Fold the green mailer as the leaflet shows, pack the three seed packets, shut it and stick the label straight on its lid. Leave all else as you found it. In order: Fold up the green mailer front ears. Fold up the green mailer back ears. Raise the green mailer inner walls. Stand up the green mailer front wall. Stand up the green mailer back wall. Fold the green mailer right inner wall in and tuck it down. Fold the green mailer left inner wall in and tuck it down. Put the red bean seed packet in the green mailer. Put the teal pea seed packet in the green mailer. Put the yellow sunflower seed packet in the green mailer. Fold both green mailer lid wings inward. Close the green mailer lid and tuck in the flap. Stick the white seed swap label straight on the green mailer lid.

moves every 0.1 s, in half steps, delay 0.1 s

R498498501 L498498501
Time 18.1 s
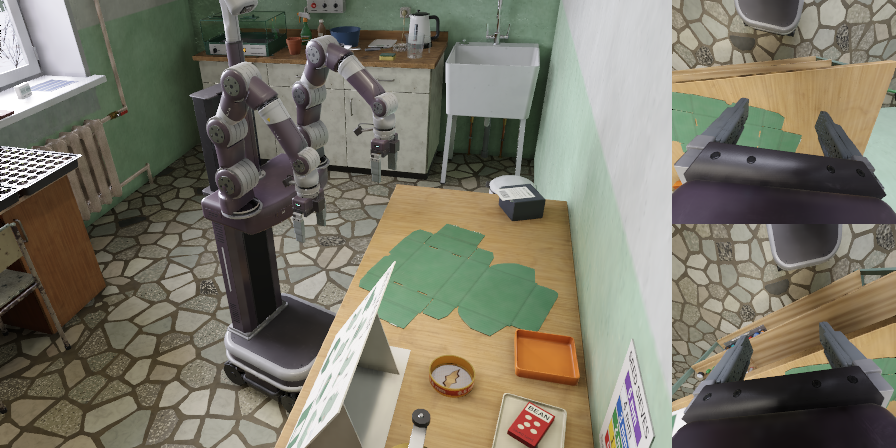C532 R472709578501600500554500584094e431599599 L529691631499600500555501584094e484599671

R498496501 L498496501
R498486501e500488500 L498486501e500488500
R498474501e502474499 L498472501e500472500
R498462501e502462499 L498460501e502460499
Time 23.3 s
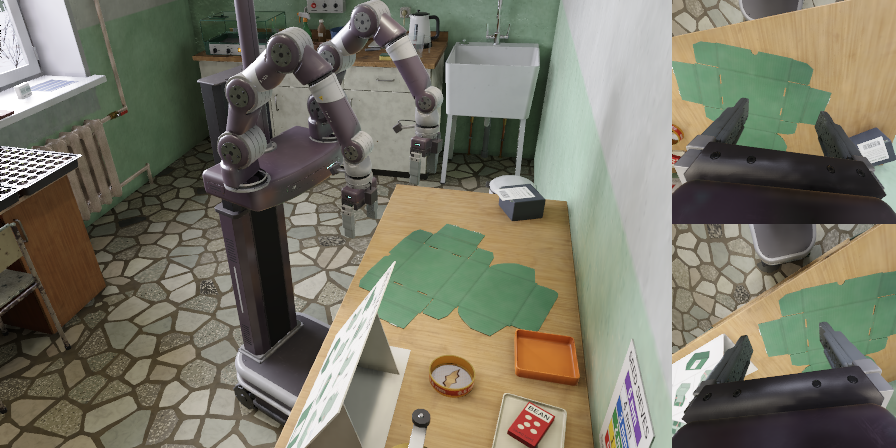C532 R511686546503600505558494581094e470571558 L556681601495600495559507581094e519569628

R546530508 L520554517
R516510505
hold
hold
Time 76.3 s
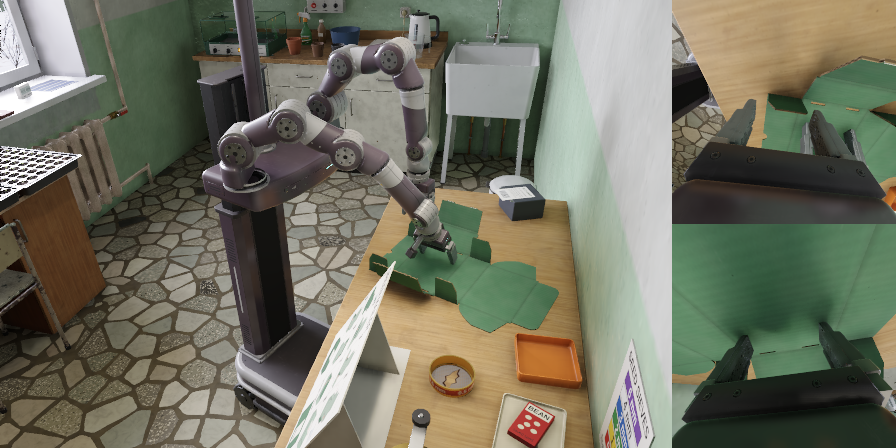C532 R568734580529588538420501560093e501637564 L553717609500600500580500441075e537592619

hold
hold
L504538495
L507572492500500500509
L507562492
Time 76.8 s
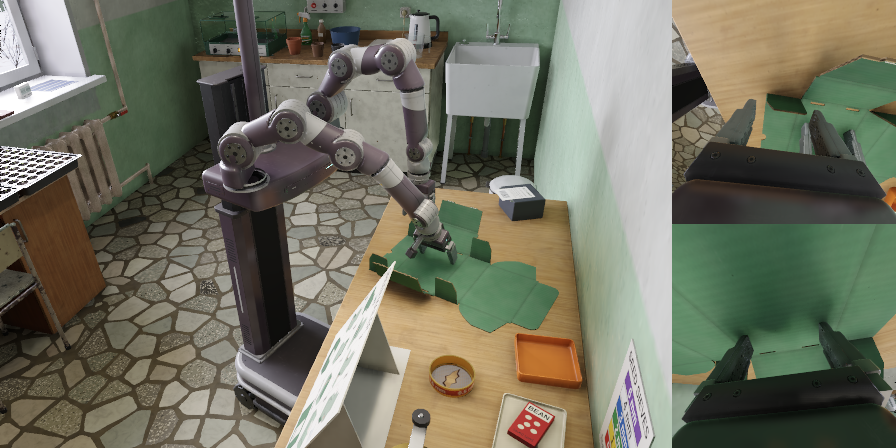C532 R568734580529588538420501560093e501637564 L553720608500600500580500441075e538595618

L506532495500500500500
L508514494
L513506490
L513492488
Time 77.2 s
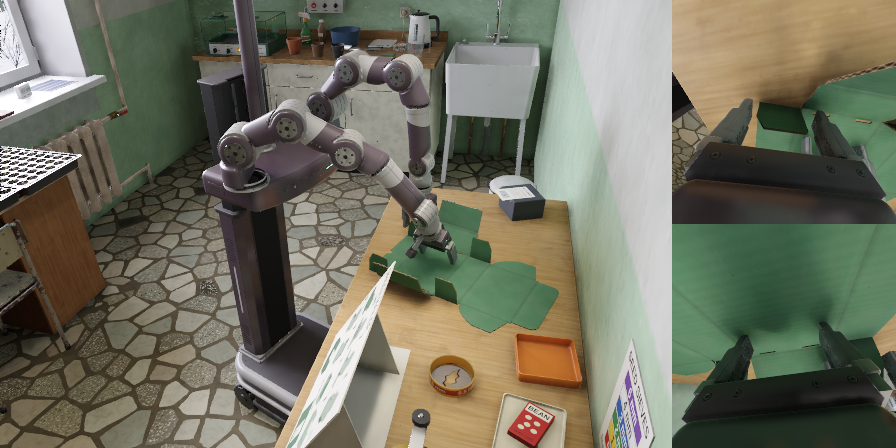C532 R568734580529588538420501560093e501637564 L555730607499600500580501441084e542604616

L513480488
L518472487
L524470482
R494514502500498503500 L530470477
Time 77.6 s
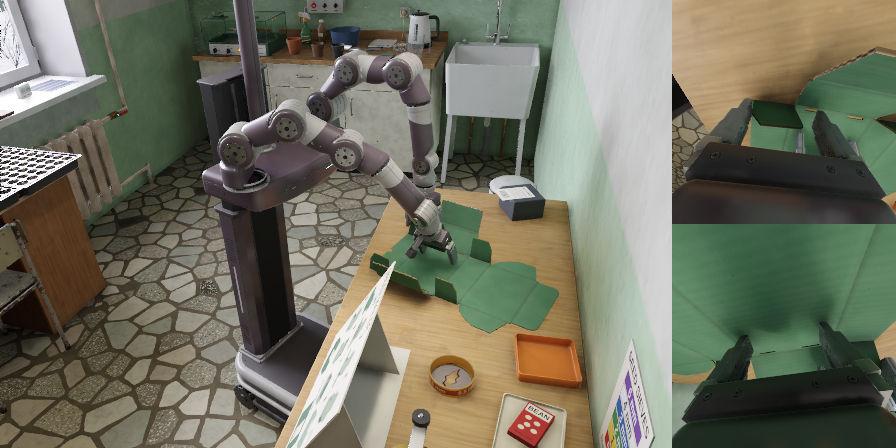C532 R569734579529588538420501560093e501637564 L557726605499600500581501441085e541602616

L534474475
L535480474
L539486468
L540496467
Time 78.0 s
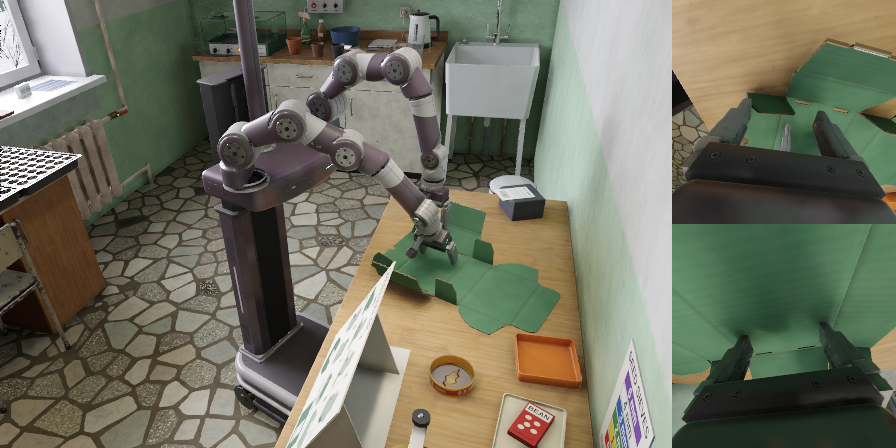C532 R569734579529588537420501560094e501637564 L563721601498600501580503441087e541599615

L542504466
L543512468
L542520469
L537528472
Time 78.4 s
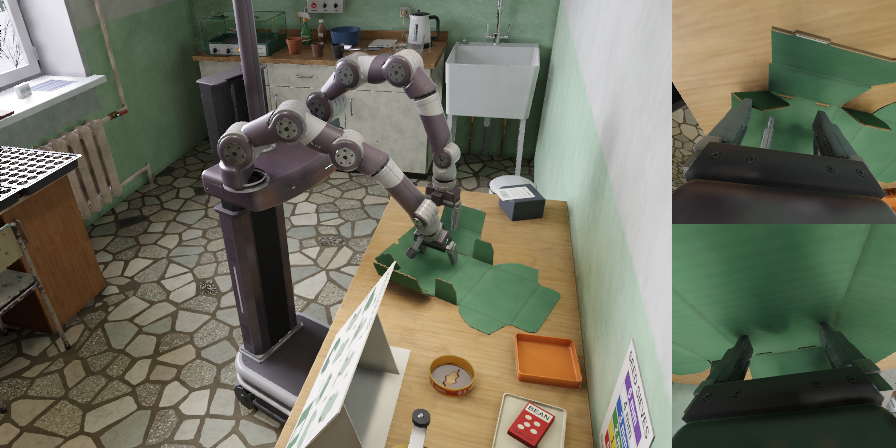C532 R569734579529588537420501560094e501637564 L570718595497600502580504441086e542600614

L530532477495500494500
L516530488
L505526496
hold
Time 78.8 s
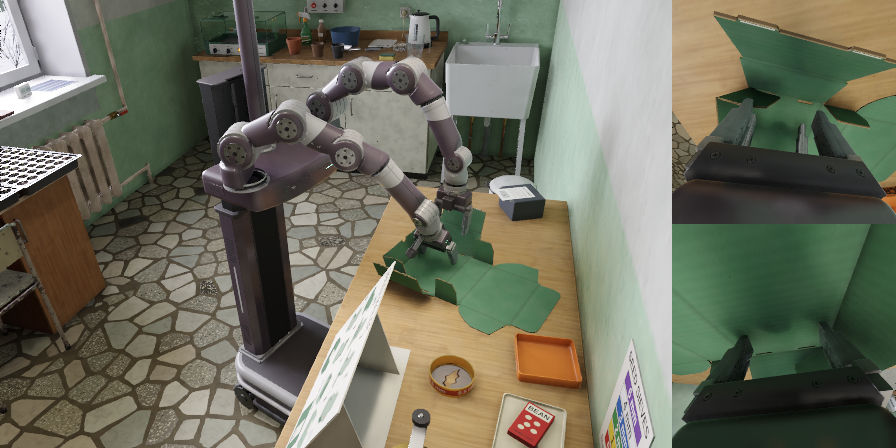C532 R569734579529588537420501560094e501637564 L577719590497600502581504441083e544605612

hold
hold
L502522499496504495500
L505522494496508495492
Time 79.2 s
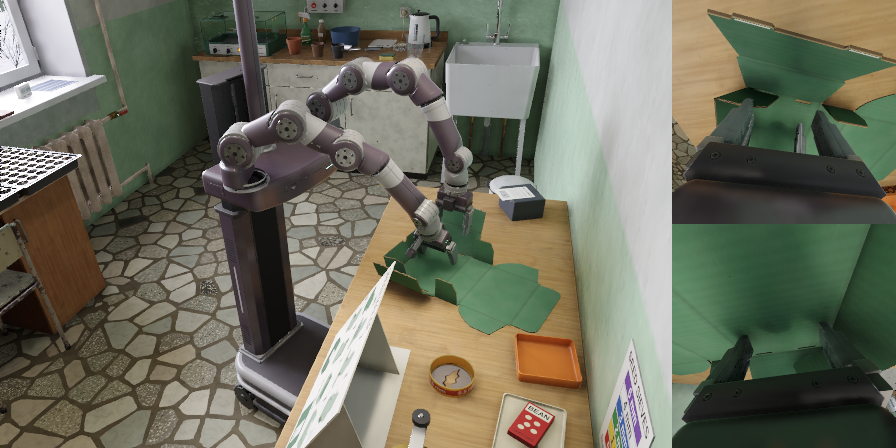C532 R569734579529588537420501560094e501637564 L577719590498600502581503441083e544605612

L507524492
L505524496495504496486
L500520500
hold
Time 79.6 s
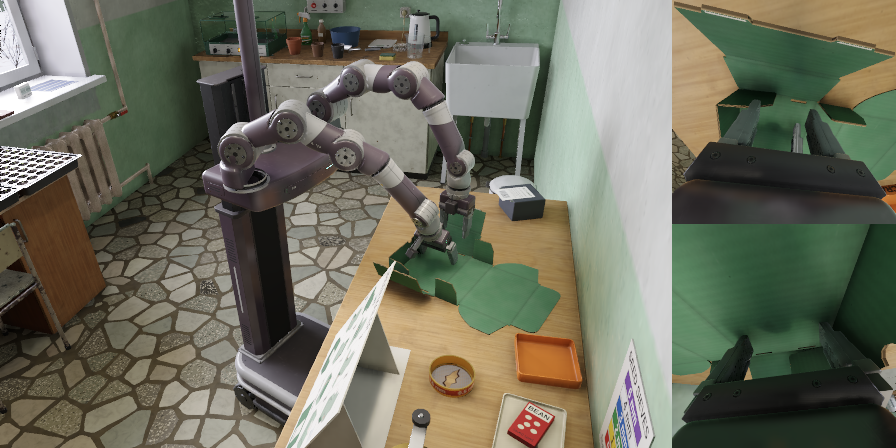C532 R569734579529588537420501560094e501637564 L579721588499600501578501438064e545607611

hold
R497492500501502502500 L496512505499500498500
R501466494501504502500
R501432492500504500500
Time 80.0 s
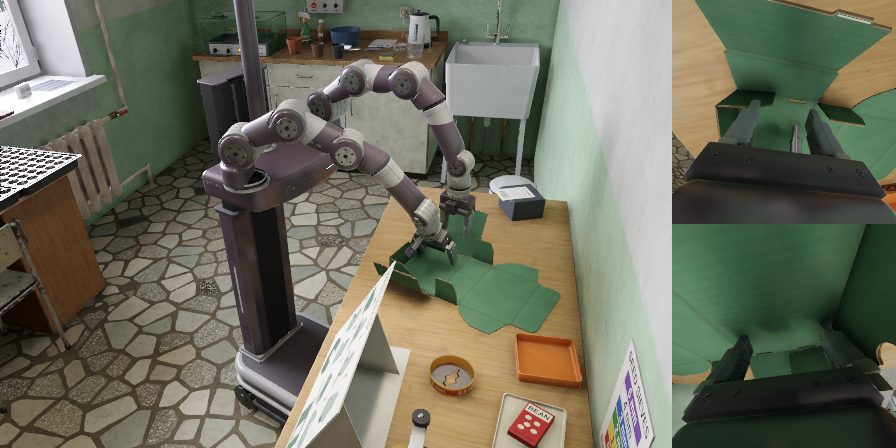C532 R569733579529588537421500561094e501636564 L580721588499600501579501438065e545607611

R490414493500502500484
R467422502
R446438515500498503480
R429462528
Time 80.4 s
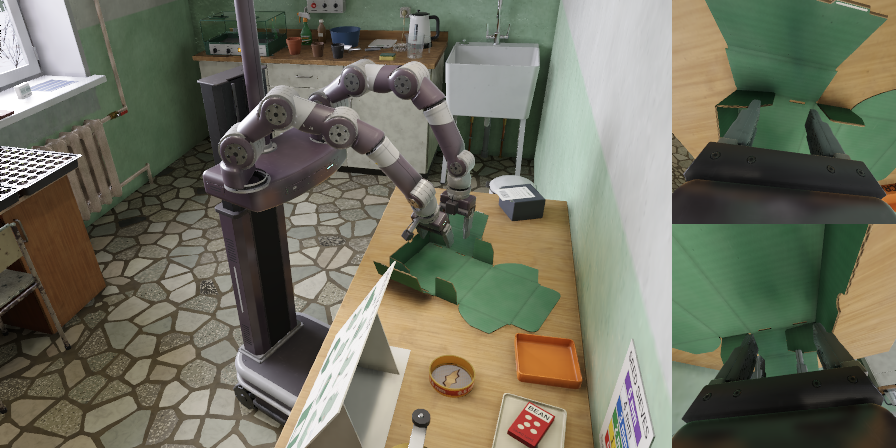C532 R565717578530588537422500563065e497621564 L580721588499600501579501438064e545607611

R423486538500498500490
R447526542
R480558540501498502492
R508576537
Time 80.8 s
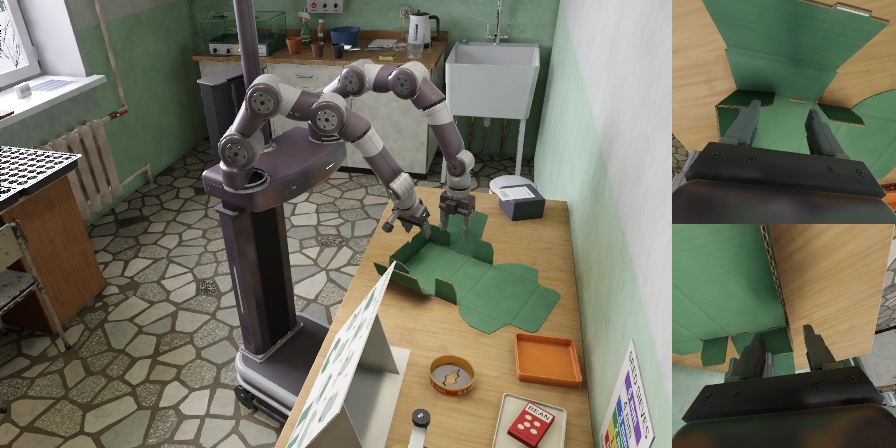C532 R553717586530588537422500562045e490613568 L579721588500600500579500438064e545607611

R518576531500500500495
R514548519
R506516505500500500480
R502500499
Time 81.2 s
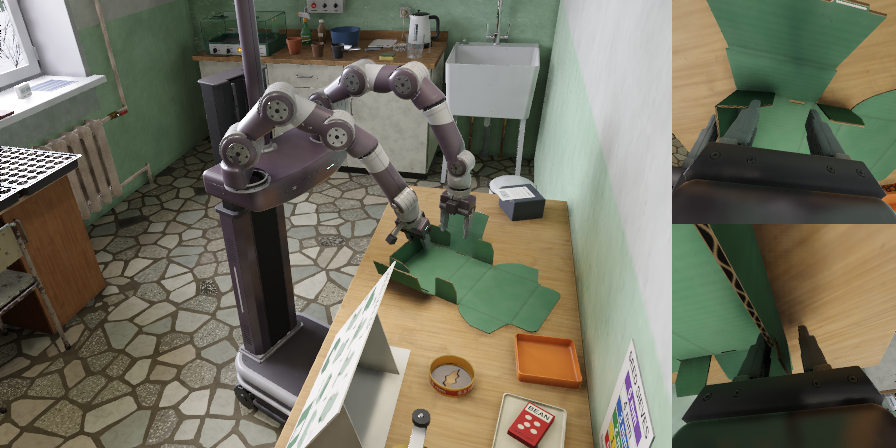C532 R556730591529588537422500562026e494626571 L580721588499600501579501438064e545607611

R500498497
hold
hold
R500500500499500498480
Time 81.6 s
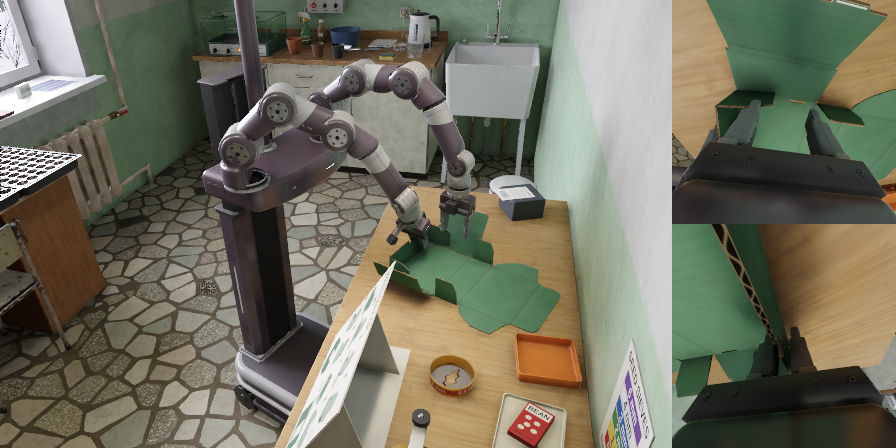C532 R556730591529588537422499562020e495626571 L580721588499600501579501438064e545607611

hold
R500498500
hold
hold
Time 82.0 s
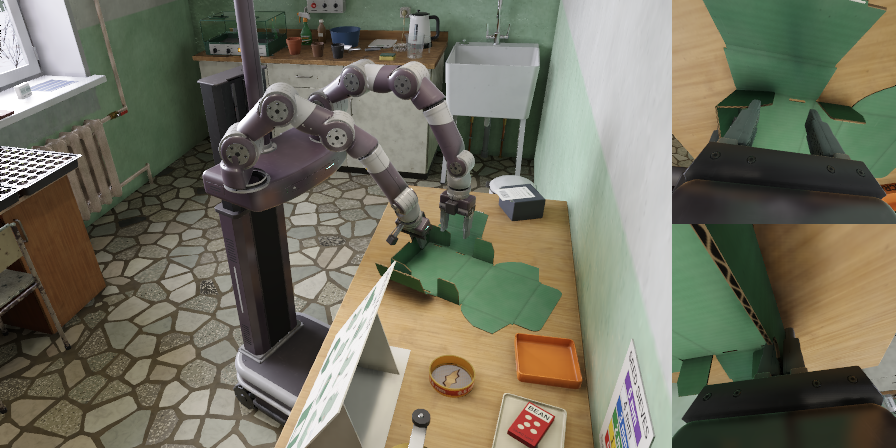C532 R556730591529588537421500561007e495626571 L580721588500600500578501438064e545607611

hold
L506480498499498498500
L523456488499496498516
R497498500501502502500 L550458467496496495500
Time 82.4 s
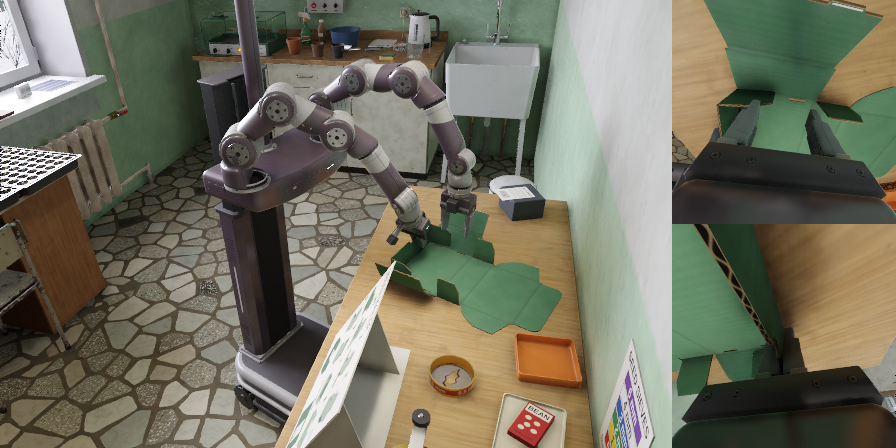C532 R557730591530588536421501562007e494626571 L581719588500600500579500439065e545606611

R496500501 L570482453494498492514
L576504445493498490500
L568522451493498490504
L538552471
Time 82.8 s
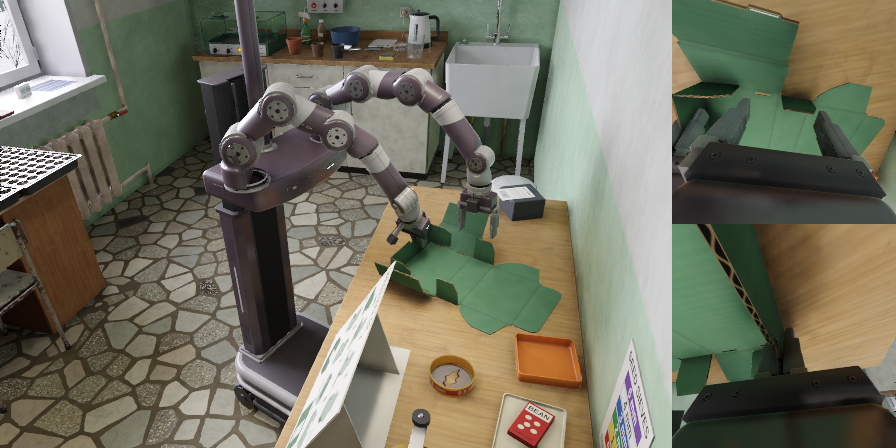C532 R556730591529588536422501562007e494626571 L596716578504600496580494440094e548611610

L508576491
L496564501
L494538502
L496514501
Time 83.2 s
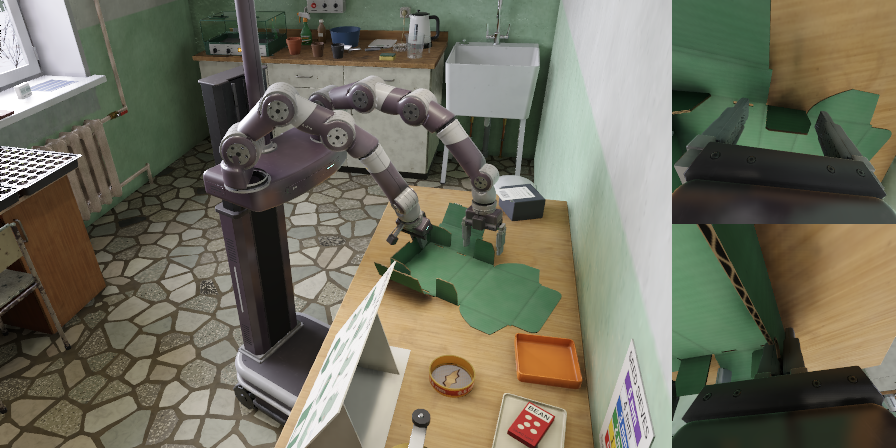C532 R557730591529588536422500562007e494626571 L599729576506600495580493440094e551625608

hold
hold
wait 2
L496498501
hold
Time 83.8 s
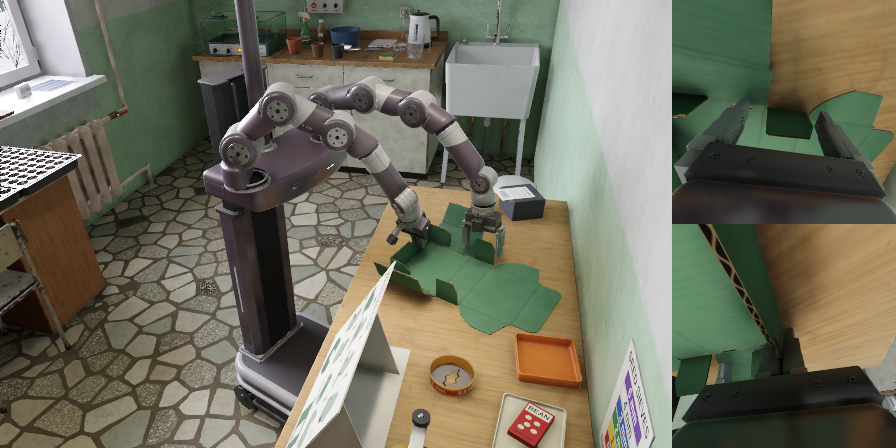C532 R556730591529588537422500562007e494626571 L598731576506600495580492441094e551627608

hold
hold
L494498492499504498500
L490498487499506498500
L486500495
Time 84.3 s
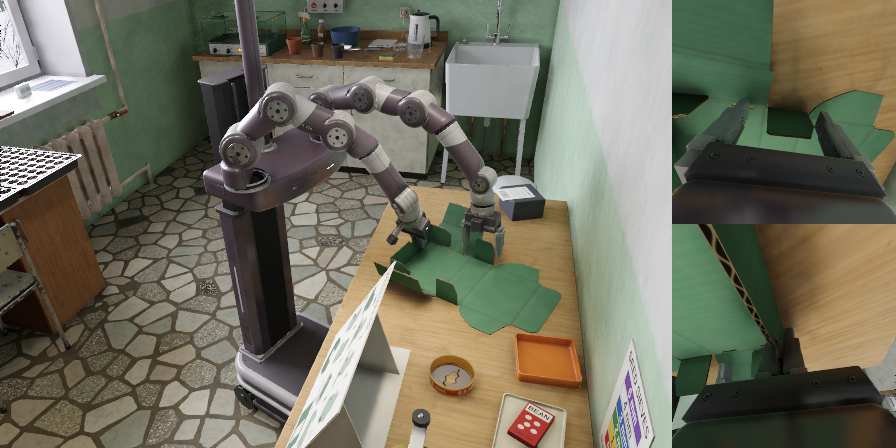C532 R556730591529588537422500562007e494626571 L598731575507600495579492440094e550626607

L485500504
L484490509
L483480510
L478472514502500503500
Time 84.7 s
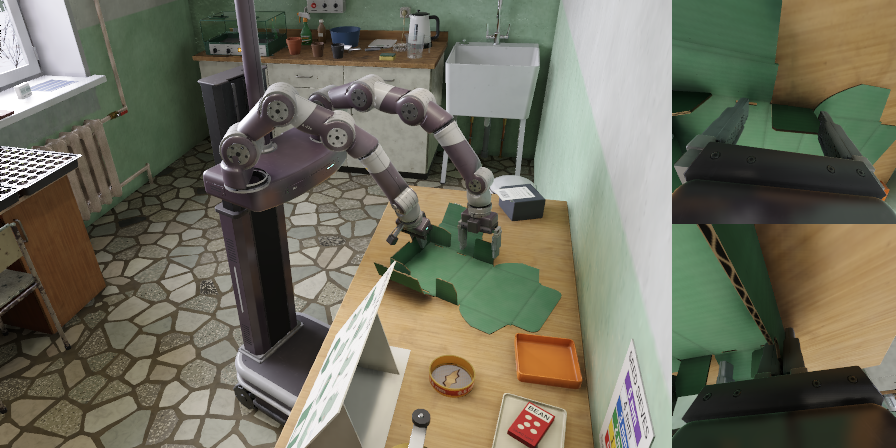C532 R556730591529588537422500562007e494626571 L596730575507600494578491439094e550624607

L473468518505500506500
L470468523506500508500
L465474526509500508500
L459484528508500511500
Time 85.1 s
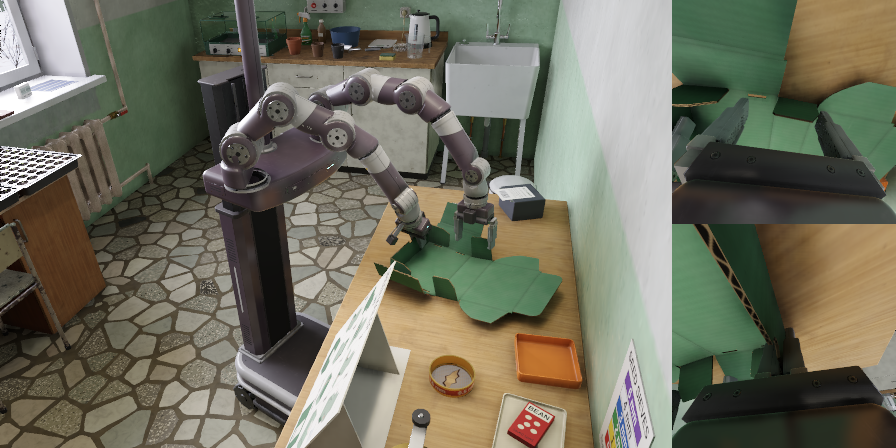C532 R556730591528588537421500561007e495626571 L592723578505600495578493438094e548616608

L458490527507500510500
L453498530506500508500
L451506532506500508500
L452514533
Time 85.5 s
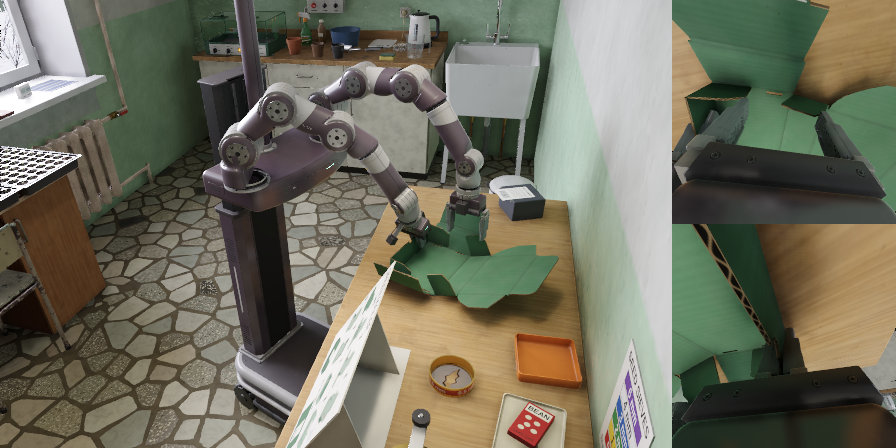C532 R556730591528588538421499561007e495626571 L586718582503600498579496438094e545608610

L456520531
L462526526
L472532519506500511478
L481534514
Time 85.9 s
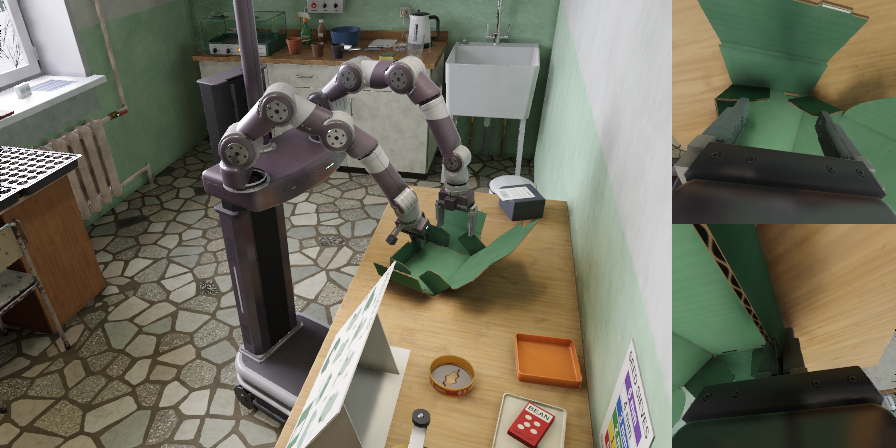C532 R556730591529588537421500561007e495627571 L579718587504600497579495438094e543603611

L489536508507500510465
hold
hold
hold
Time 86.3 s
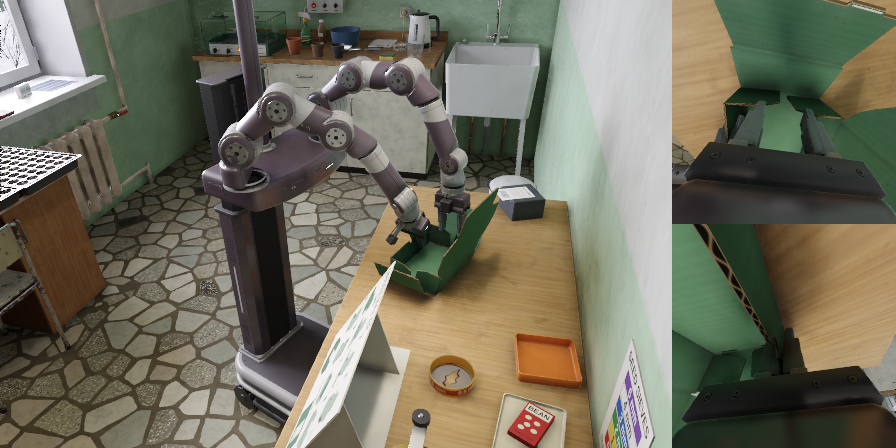C532 R556730591529588537421501562007e495627571 L577720589503600499579497438050e543605611

L494516505502500506500
L489514508
L487514510
L483514510
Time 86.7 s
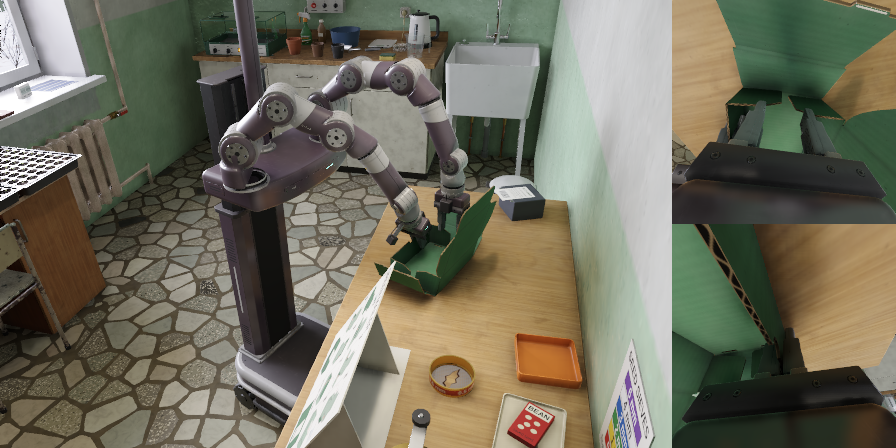C532 R556730591529588537421500562007e495627571 L576721589502600499578498438050e543605611

hold
R500498497500502500528
L486514508
hold
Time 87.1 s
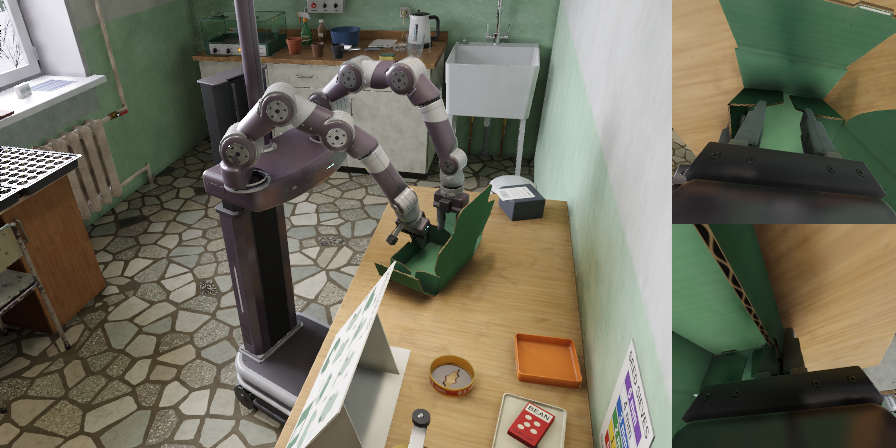C532 R556730591529588537421501562009e494626571 L576721590502600499578498438050e543604612

hold
R496492498
R485458486
R476422471501500502500
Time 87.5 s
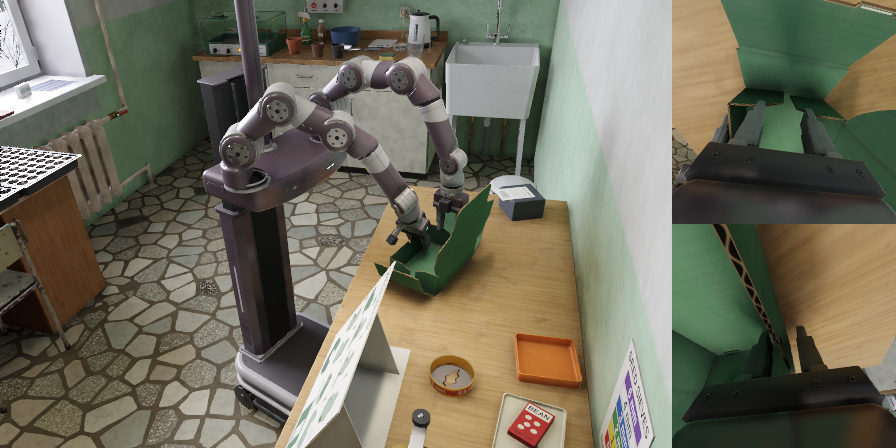C532 R556730590529588537422500562035e494626571 L576721590501600500578499438051e543604612

R469406458502510506500
R467408452504522509500
R470424450508540514500
R472440449510554520497
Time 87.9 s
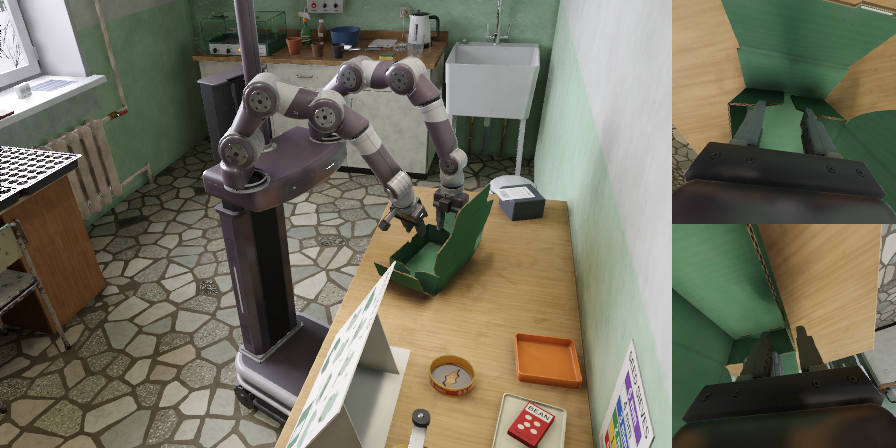C532 R550712582530588536427497568035e488609567 L575721590501600500579499438051e543604612

R473448448511562524500
R472454446512562526500
R468460441511562524500
R462468433510562523497
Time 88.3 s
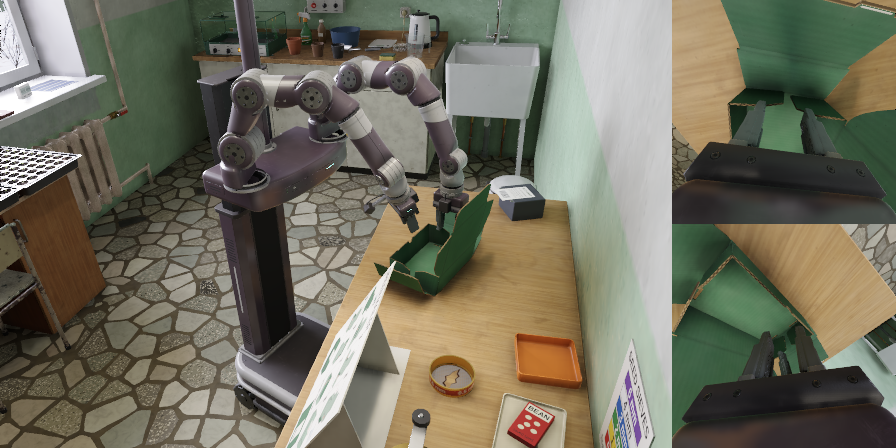C532 R545701571530590531464481591032e482596562 L575721590501600500579500438051e543604612

R451480422508562524500
R444492412506562525497
R440498407505562524500
R438500407505560524497
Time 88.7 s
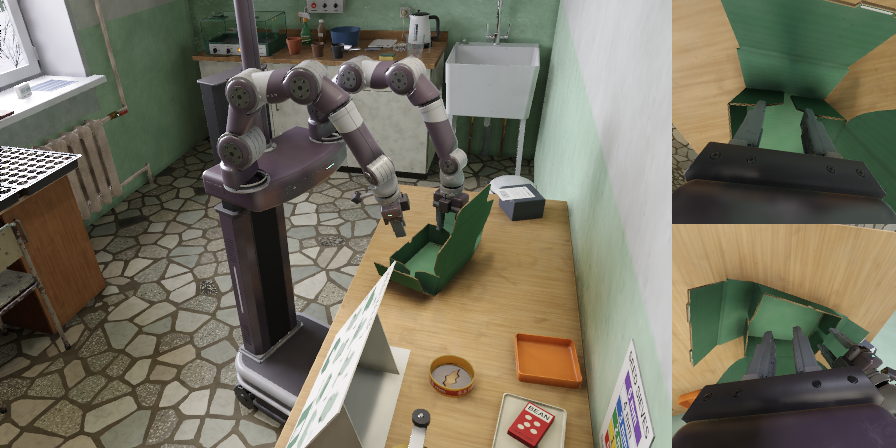C532 R535696555527593524510473596026e478589556 L575721590501600500578499438051e543604612

R437504410502554523500
R437514410501550522497
R438534417498534517500
R443554428494518512500
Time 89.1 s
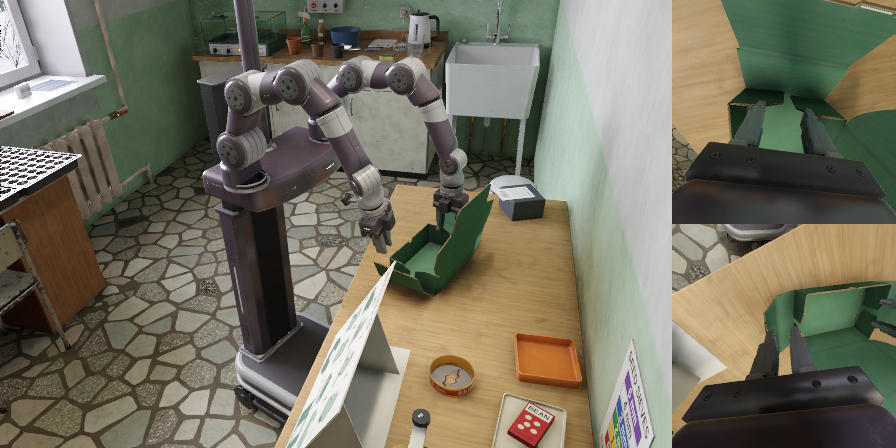C532 R522697535521596517552474582020e474587547 L575721590501600500578499438051e543604612

R460574450490508510500
R477582472489502508500
R490556490
R496520498
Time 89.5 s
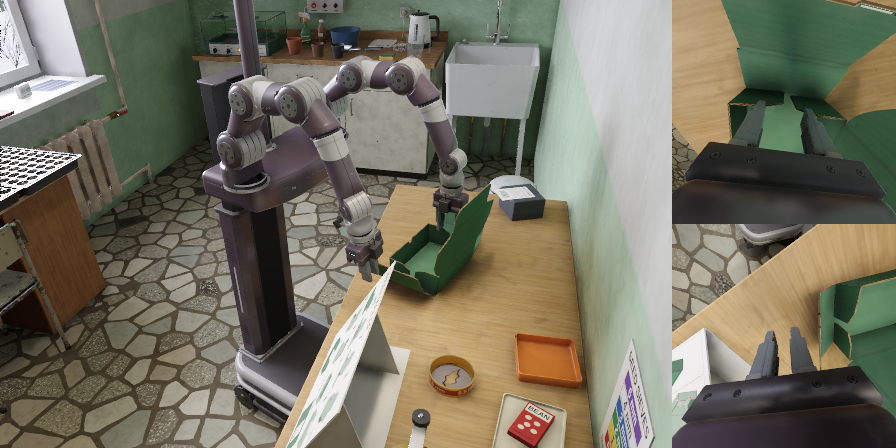C532 R514712523514598511560482578020e477596538 L575721590501600500578500438051e543604612

hold
hold
R498500501
hold
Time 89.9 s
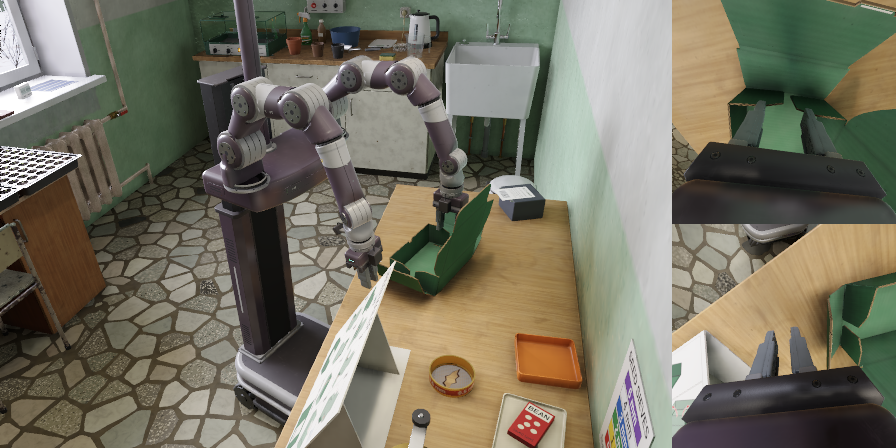C532 R513715523514599510560484578020e477598538 L575721590501600500578499438051e543604612

R512498516506500495500
R537494540518496487500
R550484557524494482515
R550474560522496483500
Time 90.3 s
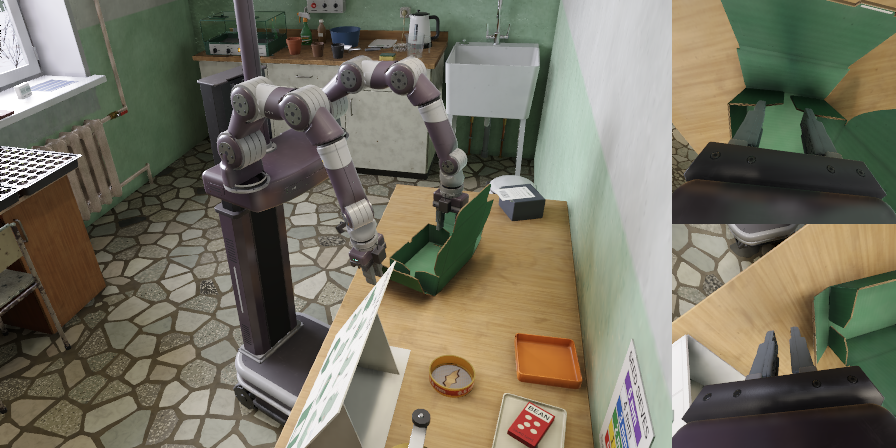C532 R518714528519597518557474578020e478599538 L575721590501600500578500438051e543604612

R547476562518498484524
R547488562515500486500
R546504565511500492516
R549514568
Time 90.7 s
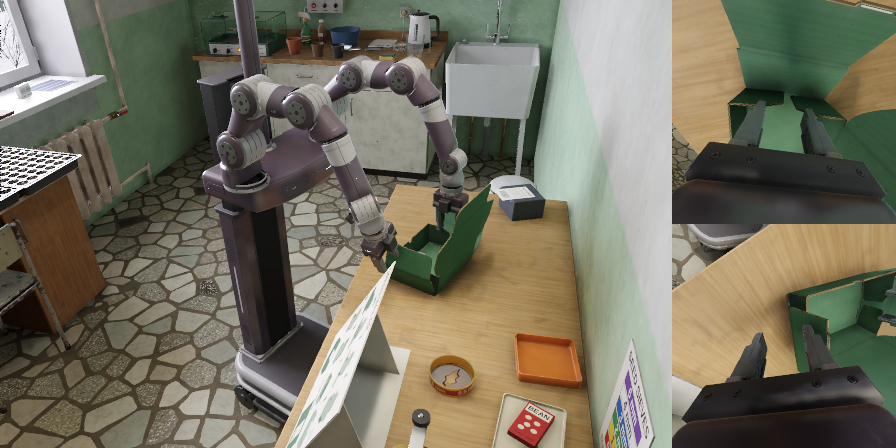C532 R528711541528591529553459574065e479600543 L575721590501600500578499438051e543604612

R544522562500500500500
R534528549497500502500
R524530535495500504496
R516528525495500504500
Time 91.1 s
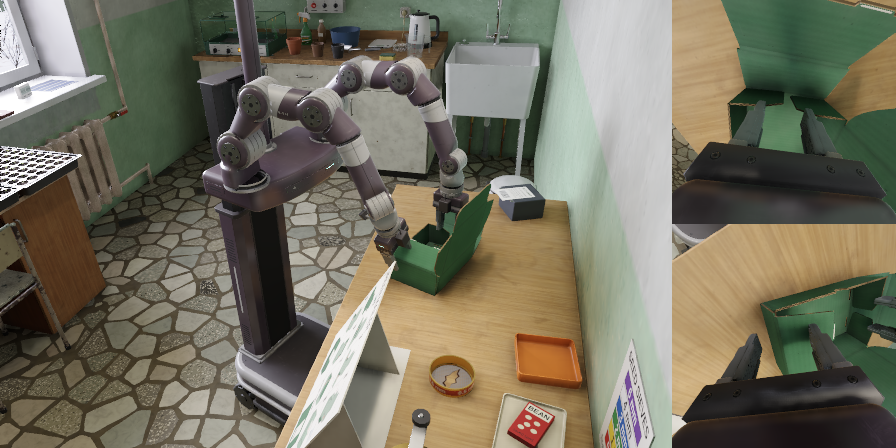C532 R537716553527592529554460574066e486604549 L575721590501600500578500438051e543604612

R508530517489500508495
R502534506478500517500
R497536500470502523496
R494534495465502524500
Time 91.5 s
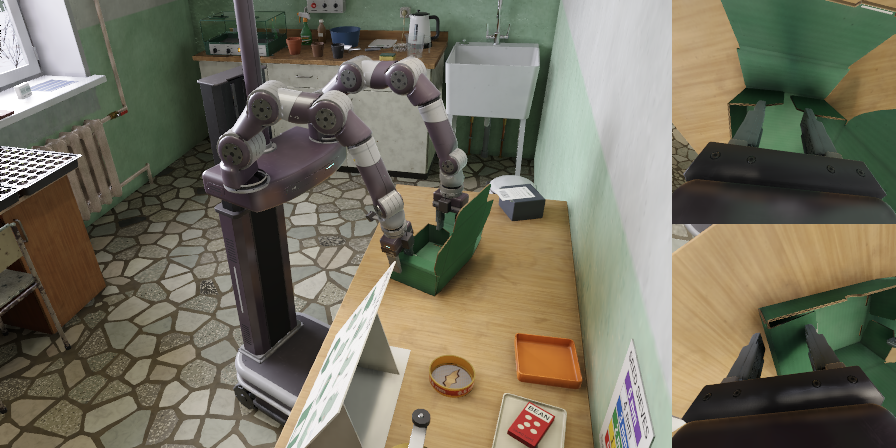C532 R538723555519597518557474578054e492608554 L575721590501600500578500438051e543604612

R490530490465502524488
R484528482467502522500
R483524478473502518482
R486516481
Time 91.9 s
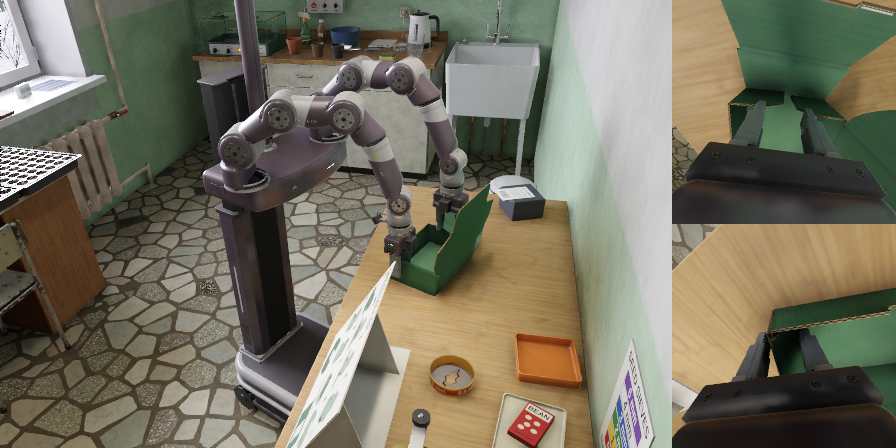C532 R537729553503600495560502580032e501611561 L575721590500600500579500438050e543604612

R488512487495500504490
R490508490498500504490
R492506493498500504490
R494504495497500502490
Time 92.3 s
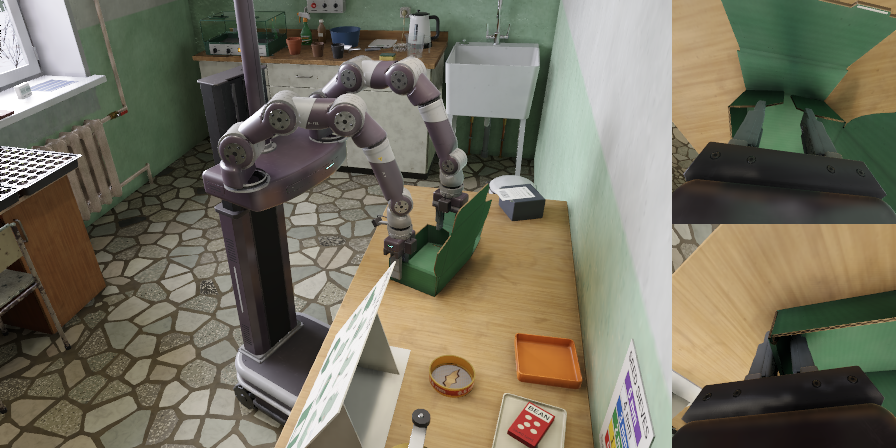C532 R536730551501600492560505580021e502613561 L575721590500600500579500438051e543604612

R494504495497500502490
R495502496497500502490
hold
hold
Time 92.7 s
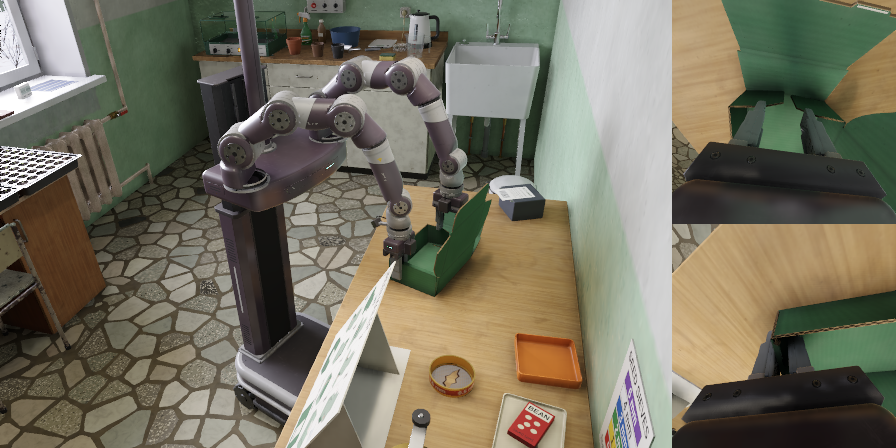C532 R535731551502600493560505580016e502613561 L575721590500600500579500438050e543604612

hold
hold
hold
hold
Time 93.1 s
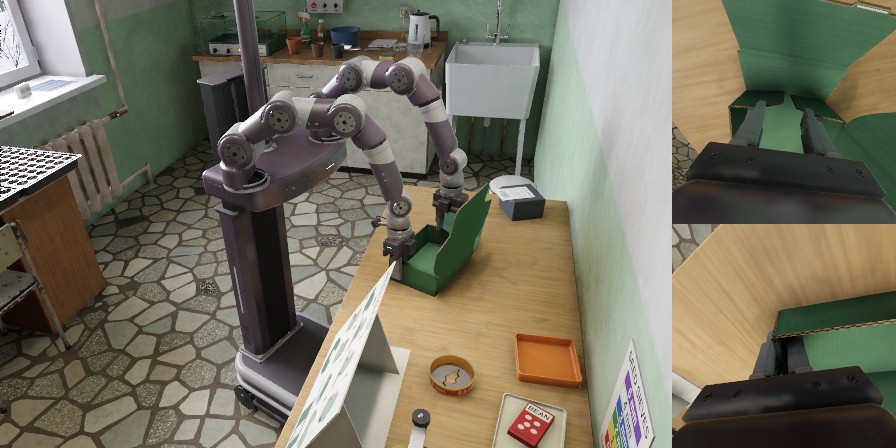C532 R535731551501600492560505580015e502613561 L575721590500600500579500438050e543604612

hold
hold
hold
hold
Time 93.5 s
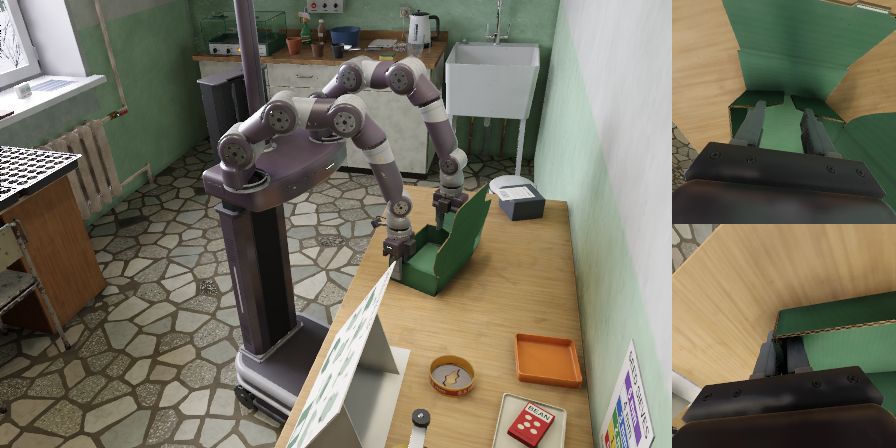C532 R535731551501600492560506580015e502613561 L575721590500600500579500438050e543604612

hold
hold
hold
L488480494497486502500
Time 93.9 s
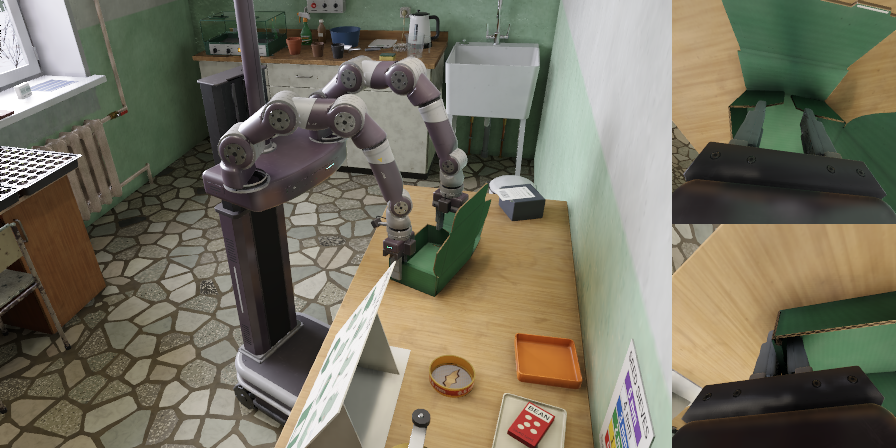C532 R535731550501600492560506580014e502613561 L575721590500600500579500438050e543604612

L482448483495470506508
L479444468492452509500
L472466459490440513512
R497500500 L472482453491434514500
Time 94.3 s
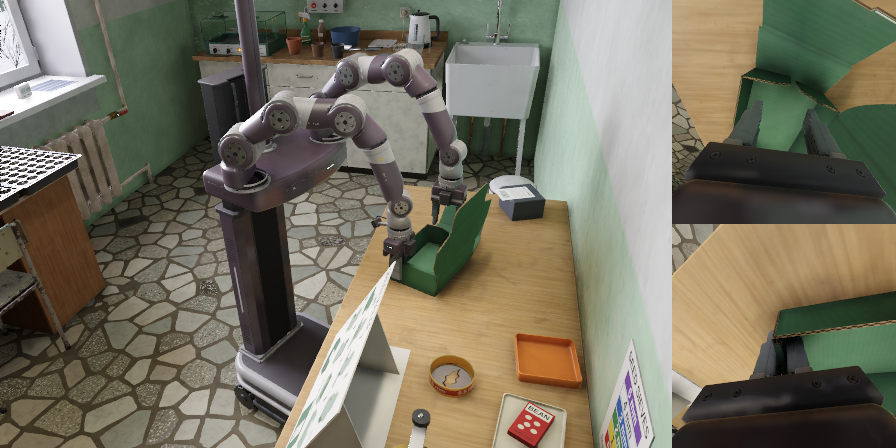C532 R535731551501600492560506580014e501613561 L571712586495600496592503461069e540598612

L472486449491432514510
L469494438489434516500
L466504431490436517507
L463514418490436520500
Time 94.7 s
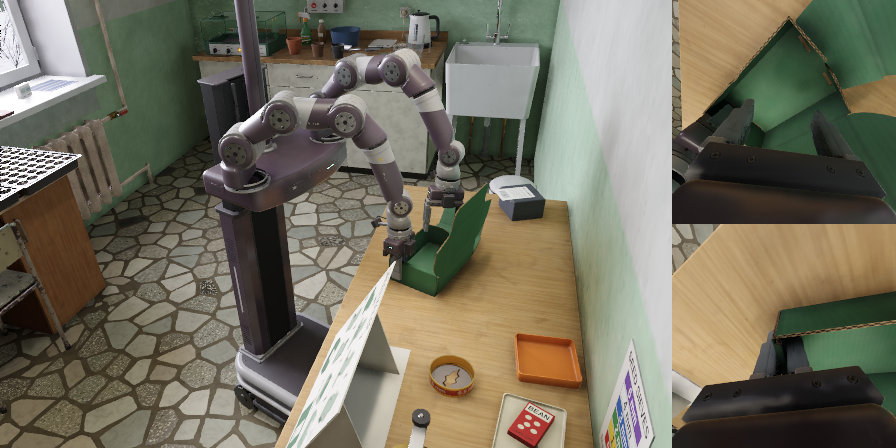C532 R535731551501600492560506580014e502613561 L565711574489598486599512509087e538598609

L460522407489434518504
L458526401489434518500
L462524406490438517503
L476514441493462510500
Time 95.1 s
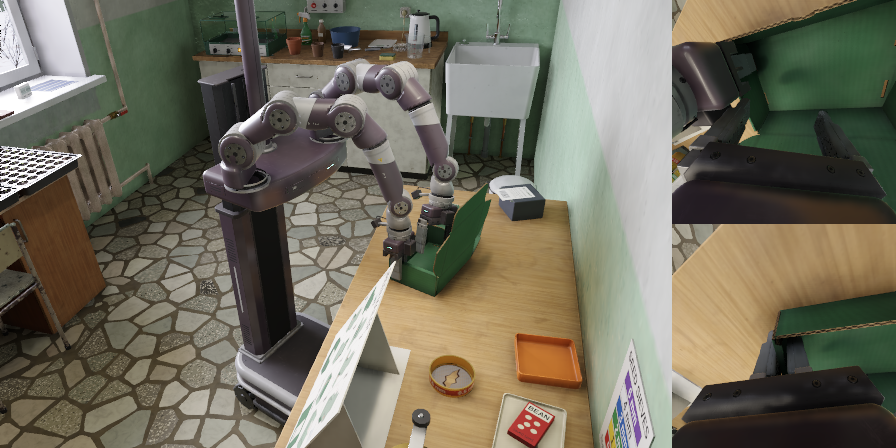C532 R535731550501600492560506580014e501613561 L557716554486595474581527552093e536604601

L488502471495486504500
R502498506491494504490
R503498508
hold
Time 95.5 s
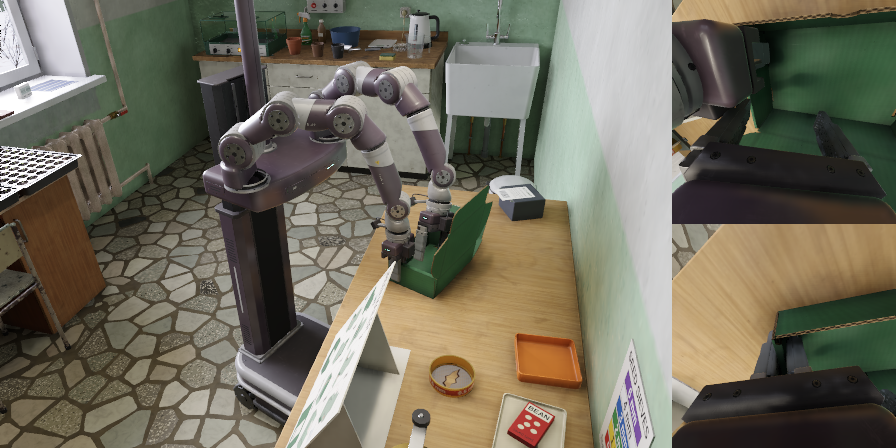C532 R534731549502600496563502577013e501612559 L555717551484594471575531559089e535607599

hold
hold
hold
L507498482
L516498478
